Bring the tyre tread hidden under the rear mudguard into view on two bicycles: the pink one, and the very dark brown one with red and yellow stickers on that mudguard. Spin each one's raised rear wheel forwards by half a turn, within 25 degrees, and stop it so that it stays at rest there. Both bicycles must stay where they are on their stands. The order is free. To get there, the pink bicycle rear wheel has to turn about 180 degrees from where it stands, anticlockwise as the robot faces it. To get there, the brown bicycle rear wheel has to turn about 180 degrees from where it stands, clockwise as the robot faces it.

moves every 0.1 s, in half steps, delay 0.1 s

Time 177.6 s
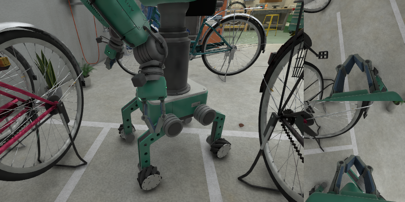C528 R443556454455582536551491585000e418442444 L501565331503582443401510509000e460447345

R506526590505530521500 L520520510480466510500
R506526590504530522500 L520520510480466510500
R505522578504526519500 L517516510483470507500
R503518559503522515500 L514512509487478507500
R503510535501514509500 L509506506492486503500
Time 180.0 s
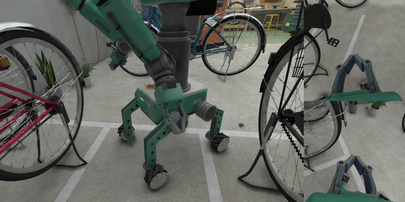C528 R441563473447571546566500575000e417460439 L521571338525571434407500464000e472460347

B485484573
B485482578
B484481581
R498498501 B483480584
R498498501500500500500 B483480585
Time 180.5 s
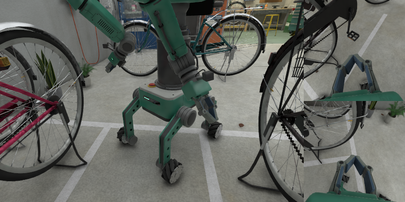C528 R437563461436571529541500591000e425460419 L552571354543571444421500439000e506460349

B483480586
B483481583
B484482580
B485483576
B485484572
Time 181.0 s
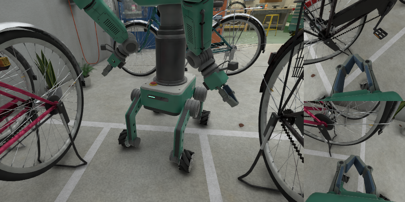C528 R437563447430571509513500599000e437460404 L578571379557571459442500419000e535460360

B486485565
R500498503 B488487557
B490489548
B492491538
B494494528
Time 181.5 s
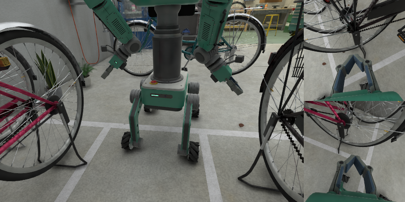C528 R439563438429571494492500600000e447460396 L591571400565571472460500408000e551460372

B497496518
hold
hold
hold
hold
